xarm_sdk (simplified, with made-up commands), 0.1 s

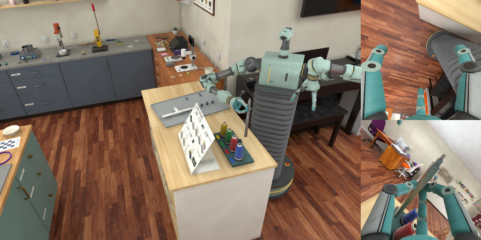R 481 -128 294, 56 82 9, 78 -56 27, 8, tips 0 -16 146, 6 8 143, -5 8 142. L 404 206 377, 0 0 -100, 0 -100 0, 142, tips 0 82 147, 71 -41 147, -71 -41 147. Base. Camera 1945 140 1232, -73 -38 -57, -43 90 -5
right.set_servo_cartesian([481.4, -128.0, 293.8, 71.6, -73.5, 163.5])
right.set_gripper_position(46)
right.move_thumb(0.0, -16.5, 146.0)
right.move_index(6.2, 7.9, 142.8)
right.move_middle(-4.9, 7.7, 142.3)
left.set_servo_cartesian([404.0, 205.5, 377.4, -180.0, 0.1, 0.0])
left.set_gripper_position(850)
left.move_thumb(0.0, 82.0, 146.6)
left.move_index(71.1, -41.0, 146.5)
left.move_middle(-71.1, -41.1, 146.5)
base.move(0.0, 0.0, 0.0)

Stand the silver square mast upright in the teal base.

right.set_servo_cartesian([505.2, -131.0, 282.9, 99.0, -81.3, 130.2])
right.set_gripper_position(0)
right.move_thumb(0.0, 4.4, 134.1)
right.move_index(-9.4, -5.5, 129.9)
right.move_middle(9.0, -6.4, 129.5)
left.set_servo_cartesian([403.9, 205.5, 377.4, -179.9, 0.1, 0.0])
